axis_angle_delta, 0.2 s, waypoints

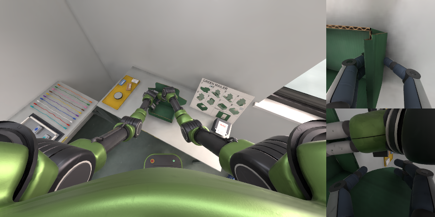R 661 93 144, 45 75 -49, 24 44 87, 60, tips 0 -39 145, 12 38 147, -12 38 146. L 594 110 27, -10 -22 -97, 40 88 -24, 8, tips 0 14 144, 12 -12 144, -12 -11 144. Base. Head 0 62. Camera 98 -1 964, 47 0 -88, 0 -100 0

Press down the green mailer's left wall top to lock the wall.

right position: 0.1 0.1 -1.3; gripper: 6.1; thumb: 0.0 0.0 0.1; index: 0.0 0.0 0.0; middle: 0.0 0.0 0.0
left position: -0.1 0.1 -0.3; rotation: 0.23 0.97 0.04 0.2; gripper: 0.0; thumb: 0.0 -0.4 0.0; index: 0.0 0.6 -0.2; middle: 0.0 0.8 -0.3
base: 0.0 0.0 0.0
